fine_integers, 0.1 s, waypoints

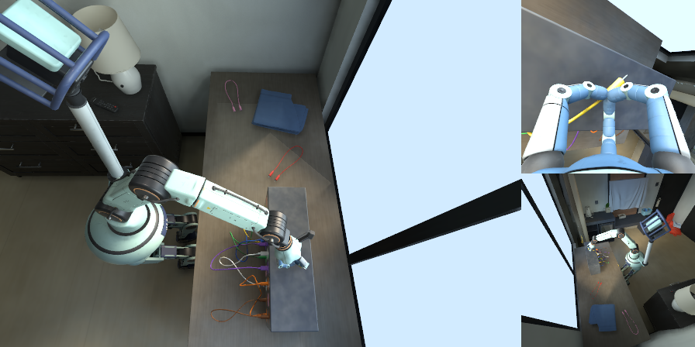R 561 -329 271, 33 -34 -88, -36 -91 22, 2, tips 0 -9 132, 7 4 128, -8 7 132. Base. Camera 369 -411 1208, 13 43 -89, 98 -20 5
56062,-32931,27084,27546,-4482,5669,219,0,-919,13211,660,392,12807,-803,663,13247,0,0,0

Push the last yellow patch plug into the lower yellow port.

53846,-30505,28022,28206,-3215,7788,0,0,-235,12811,360,192,12707,92,-45,12548,19,-32,0
